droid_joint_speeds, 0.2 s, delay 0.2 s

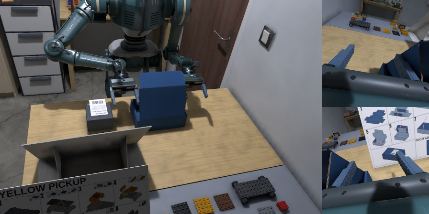R joints 53 42 -91 120 -21 -75 94, 507 -121 162, 96 6 -29, 6 -100 0, 95. L joints -11 -1 -3 126 -7 -41 4, 488 219 161, 96 3 -28, 3 -100 0, 95. Torso joints 426. Base. Camera 1382 -255 926, -71 24 -66, 22 97 12

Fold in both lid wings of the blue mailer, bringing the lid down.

[-0.20, -0.01, -0.08, -0.03, -0.27, -0.04, 0.11, 0.09, -0.25, -0.02, 0.00, -0.05, -0.05, 0.31, 0.02, 0.09, 0.000, 0.000, 0.000, 0.00]
